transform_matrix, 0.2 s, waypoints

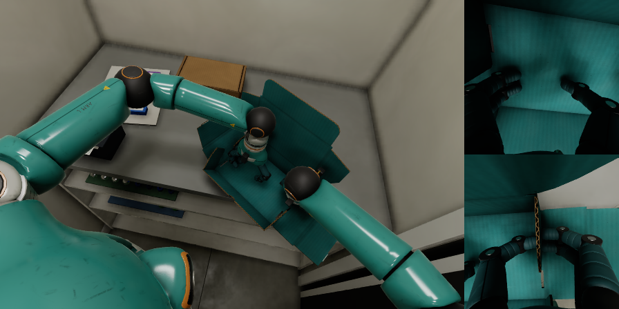R 532 -104 16, 39 -3 -92, -9 -100 0, 0, tips 0 -10 128, 12 6 129, -12 5 131. L 500 63 11, 0 1 -100, 0 -100 -1, 60, tips 0 38 137, 12 -38 139, -12 -39 139. Base. Camera 156 -113 667, 45 32 -83, 66 -75 7
right matrix: 0.915 -0.088 0.393 0.532 -0.082 -0.996 -0.030 -0.104 0.394 -0.005 -0.919 0.016; gripper: 0.000; thumb: 0.000 -0.010 0.128; index: 0.012 0.006 0.129; middle: -0.012 0.005 0.131
left matrix: 1.000 0.004 0.003 0.500 0.004 -1.000 0.007 0.063 0.003 -0.007 -1.000 0.011; gripper: 0.060; thumb: 0.000 0.038 0.137; index: 0.012 -0.038 0.139; middle: -0.012 -0.039 0.139
base: 0.000 0.000 0.000

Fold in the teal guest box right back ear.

right matrix: 0.923 -0.072 0.379 0.532 -0.068 -0.997 -0.026 -0.103 0.380 -0.002 -0.925 0.009; thumb: 0.000 0.005 0.117; index: 0.012 -0.007 0.121; middle: -0.012 -0.010 0.121
left matrix: 1.000 0.003 -0.008 0.500 0.004 -1.000 0.024 0.063 -0.008 -0.025 -1.000 0.021; gripper: 0.052; thumb: 0.000 0.033 0.133; index: 0.012 -0.030 0.132; middle: -0.012 -0.029 0.132
